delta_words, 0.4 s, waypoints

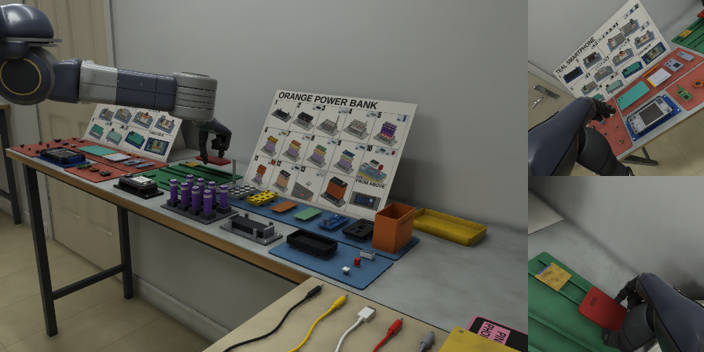R -146 325 1253, 0 100 0, 64 0 77, 27, tips 15 18 124, 15 75 125, 6 44 66, -10 40 59, -21 39 54. L -773 149 1336, 0 100 0, -64 0 -76, 96, tips 15 12 123, 21 -106 124, 4 -106 125, -13 -107 122, -28 -104 102. Base. Camera 385, 1 29 96, 100 -3 0

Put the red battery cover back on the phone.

R left 74 up 4 near 59 tipleft 1 close 14t501516497i502485497m500501496r499502497l500501499 L right 0 tipaway 0 B500500500
